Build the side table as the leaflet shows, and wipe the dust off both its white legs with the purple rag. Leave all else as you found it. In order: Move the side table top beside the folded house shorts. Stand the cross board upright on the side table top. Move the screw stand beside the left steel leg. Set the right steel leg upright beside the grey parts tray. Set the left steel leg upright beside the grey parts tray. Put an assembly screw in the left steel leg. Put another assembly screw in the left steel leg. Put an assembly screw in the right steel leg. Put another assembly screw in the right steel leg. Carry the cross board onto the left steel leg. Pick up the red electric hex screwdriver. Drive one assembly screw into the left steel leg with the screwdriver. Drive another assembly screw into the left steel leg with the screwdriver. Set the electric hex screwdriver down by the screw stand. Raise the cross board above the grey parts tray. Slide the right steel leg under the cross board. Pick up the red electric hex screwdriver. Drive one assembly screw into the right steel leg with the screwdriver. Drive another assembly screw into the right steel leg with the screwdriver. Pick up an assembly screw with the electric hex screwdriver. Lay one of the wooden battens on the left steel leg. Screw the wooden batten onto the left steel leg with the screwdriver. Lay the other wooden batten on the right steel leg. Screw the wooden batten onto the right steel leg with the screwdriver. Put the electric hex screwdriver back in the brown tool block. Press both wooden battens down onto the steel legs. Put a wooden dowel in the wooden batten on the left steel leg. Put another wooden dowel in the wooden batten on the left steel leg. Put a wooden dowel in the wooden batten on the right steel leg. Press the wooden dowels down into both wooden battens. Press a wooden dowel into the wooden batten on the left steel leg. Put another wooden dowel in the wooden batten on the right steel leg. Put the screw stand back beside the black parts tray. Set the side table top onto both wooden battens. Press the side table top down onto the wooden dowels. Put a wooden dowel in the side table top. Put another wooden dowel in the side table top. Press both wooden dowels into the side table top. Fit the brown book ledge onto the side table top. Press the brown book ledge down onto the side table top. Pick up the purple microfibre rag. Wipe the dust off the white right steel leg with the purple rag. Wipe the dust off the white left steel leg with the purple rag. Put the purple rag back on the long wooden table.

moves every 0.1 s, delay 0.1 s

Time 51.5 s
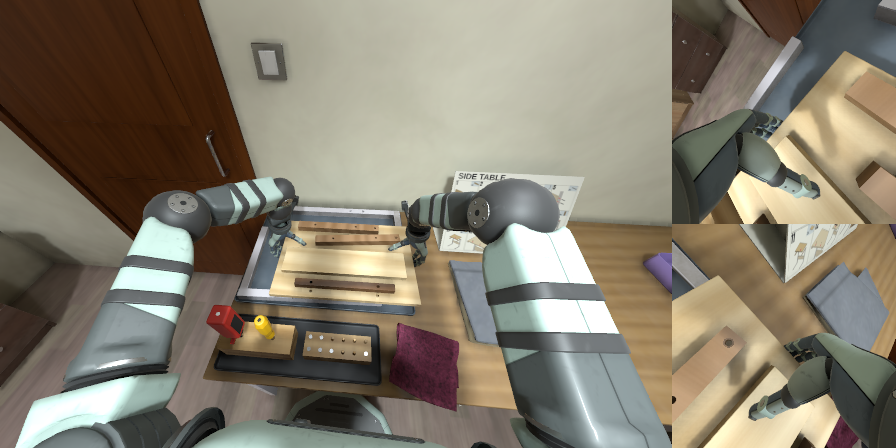C548 R556656355451587505587549491081t513492604i518588605m504589605r490589602e557552299 L464657363549587496587451494081t513510603i518409603m503409605r489410602e437567312 E506548

Ri499473504r500493501
hold
hold
Ri499474503r500494502
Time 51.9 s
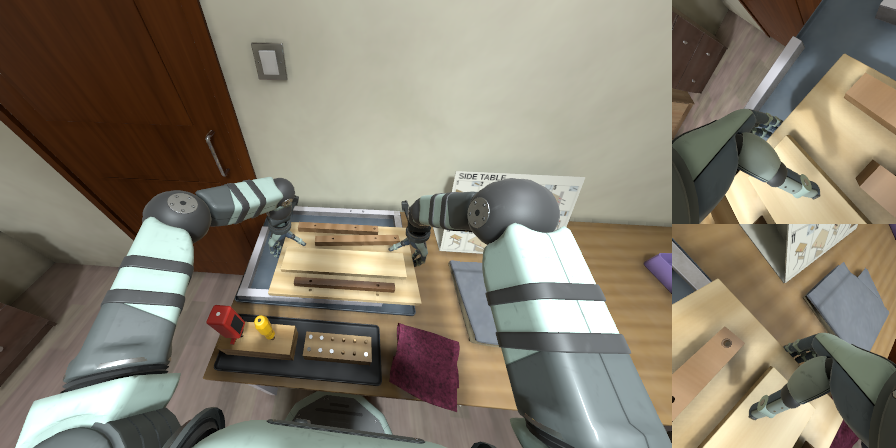C548 R556655355451587505587549491081t513492604i518586605m504587605r490587601e556552299 L463657363549587496587451494081t513510603i518409603m503409605r489410602e437567312 E506548

hold
hold
hold
Ri499475503r500495501
hold
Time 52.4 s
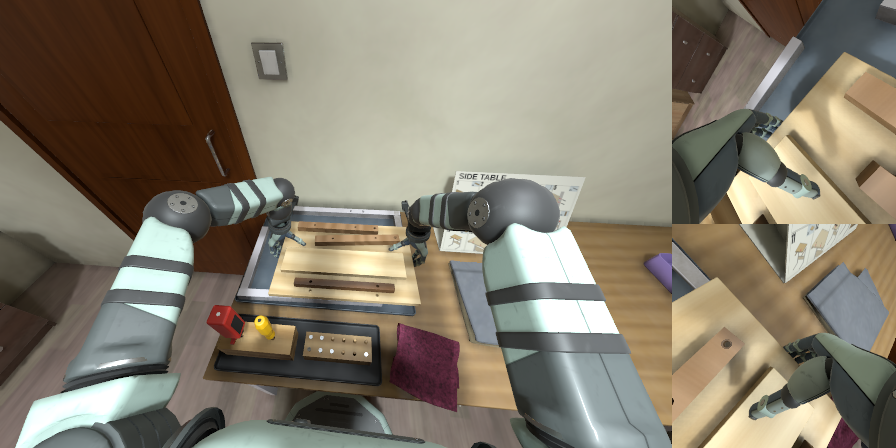C548 R556656355451587505587549491081t513492604i518586605m504587605r490587602e556552299 L463657363549587496587451494081t513510603i518409603m503409605r489410602e437567312 E506548

Rm500469497 Li500516504
hold
hold
Rr500496501 Lr500511502
hold
Ri498476502
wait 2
Ri499476503r500496501
Rm500469497 Li499516504
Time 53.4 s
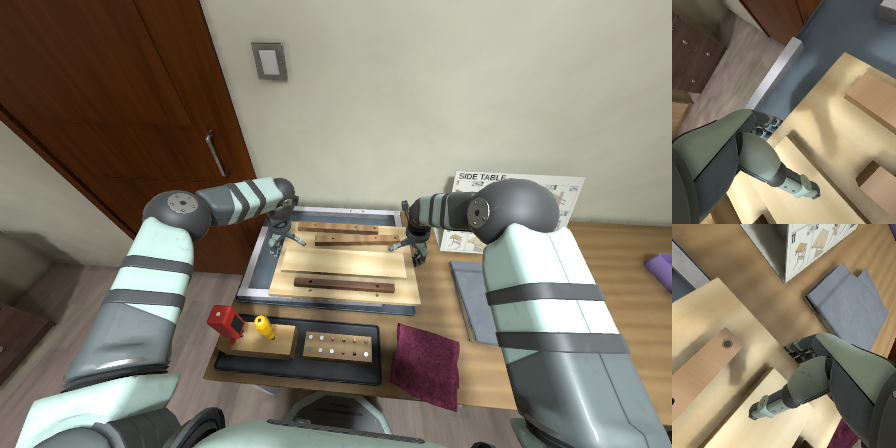C548 R556656355451587505587549491081t513492604i517586605m503587605r489587602e556552299 L463657363549587496587451494081t513510603i518409603m503409605r489410602e437567312 E506548

hold
hold
Ri500476503
Rm501469497
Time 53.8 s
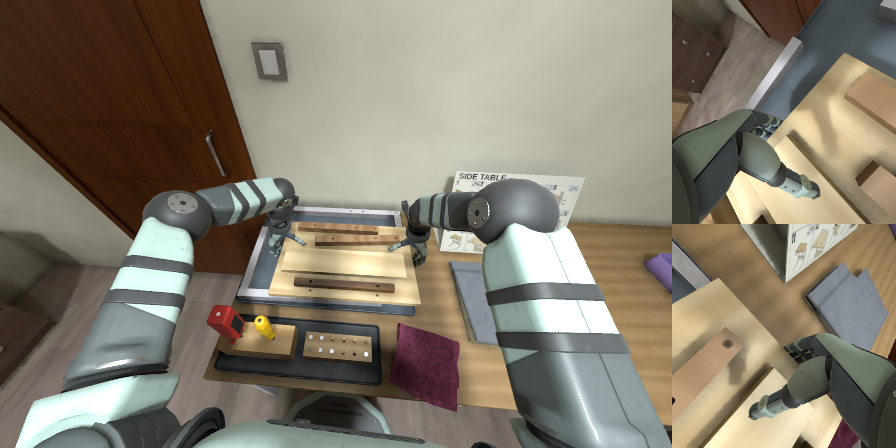C548 R556656355451587505587549491081t513492604i517587605m503587605r489587602e556552299 L463657363549587496587451494081t513510603i518409603m503409605r489410602e437567312 E506548

Lm501534498
hold
hold
hold
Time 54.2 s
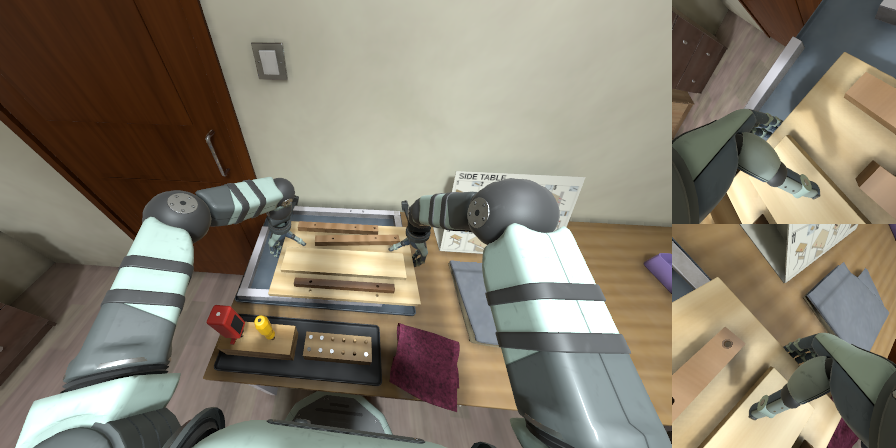C548 R556656355451587505587549491081t513492604i518587605m503587605r489587602e556552299 L463657363549587496587451494081t513510603i518409603m504409605r489410602e437567312 E506548

Lr501511502
Rr501496501
hold
Lr500511503
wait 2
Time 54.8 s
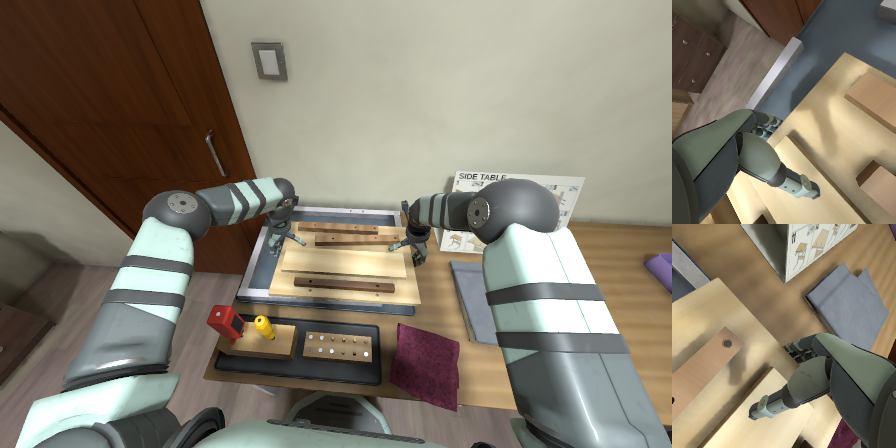C548 R556656355451587505587549491081t513492604i518587605m503587605r490587602e556552299 L463657363549587496587451494081t513510603i518409603m504409605r490410602e437567312 E506548

Ri499476504
Rr500496501 Lr500512502
Rm500469497
hold
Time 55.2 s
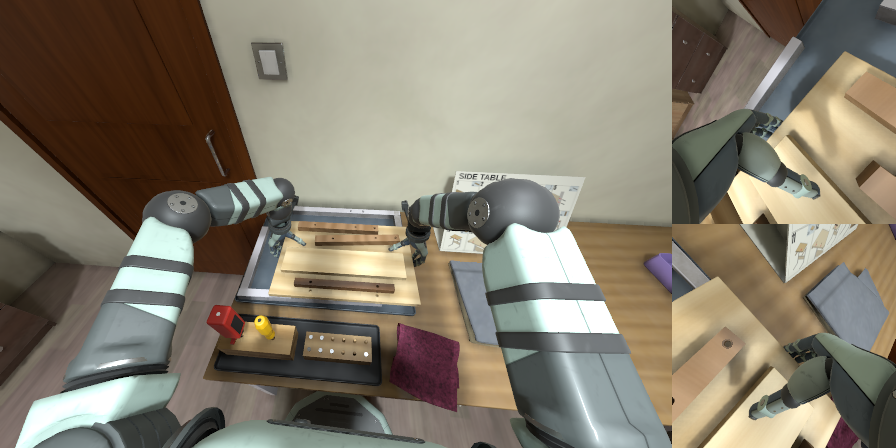C548 R556656355451587505587549491081t513492604i518587605m503587605r490587602e556552299 L463657363549587496587451494081t513510603i518409603m504409605r490410602e437567312 E506548

hold
hold
Ri499476503
hold
